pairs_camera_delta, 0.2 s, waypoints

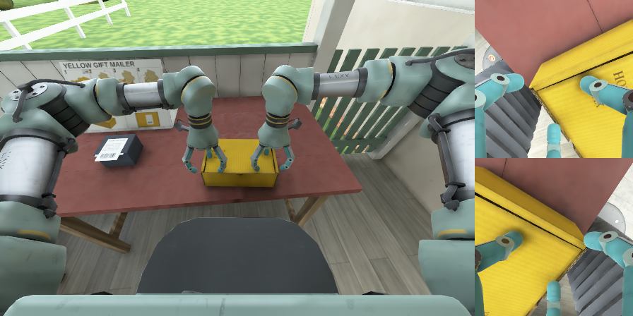R 104 13 534, 0 72 69, 2 69 -72, 78, tips 0 -48 147, 40 23 146, -40 23 147. L -96 18 529, 0 74 67, -2 -67 74, 74, tips 0 42 146, 40 -23 147, -41 -23 147. Base. Head 0 49. Camera 512, 0 -66 -75

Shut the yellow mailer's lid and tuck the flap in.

R: position x=+9 y=-18 z=-25 rotation rx=-1.3 ry=+0.3 rz=+0.2 grip=-23 thumb thumb_x=+0 thumb_y=+13 thumb_z=+0 index index_x=-10 index_y=-6 index_z=+0 middle middle_x=+10 middle_y=-6 middle_z=+0 | L: position x=-2 y=-23 z=-21 rotation rx=+1.0 ry=+2.0 rz=+1.6 grip=-23 thumb thumb_x=+0 thumb_y=-12 thumb_z=+1 index index_x=-11 index_y=+6 index_z=+0 middle middle_x=+10 middle_y=+6 middle_z=+0 | base forward=+0 left=+0 turn_left=+0.0 | head pan=+0.0 tilt=-0.1
